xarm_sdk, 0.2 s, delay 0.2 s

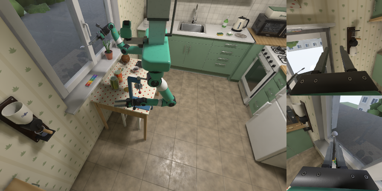R 590 -188 620, 74 53 -43, 58 -81 0, 8. L 318 228 285, 99 8 -10, -8 100 0, 38. Base. Camera 28 905 1174, 5 -66 -75, -100 -7 0
right.set_servo_cartesian([589.8, -187.8, 620.2, -179.8, -64.8, 35.3])
right.set_gripper_position(82)
left.set_servo_cartesian([318.3, 228.1, 285.3, -179.5, 84.2, -174.7])
left.set_gripper_position(401)
base.move(0.0, 0.0, 0.0)

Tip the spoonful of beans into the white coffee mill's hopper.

right.set_servo_cartesian([538.2, -274.9, 529.0, -177.2, -61.4, 21.8])
right.set_gripper_position(1)
left.set_servo_cartesian([318.2, 228.1, 285.3, -179.5, 84.2, -174.7])
base.move(0.0, -0.1, 0.0)
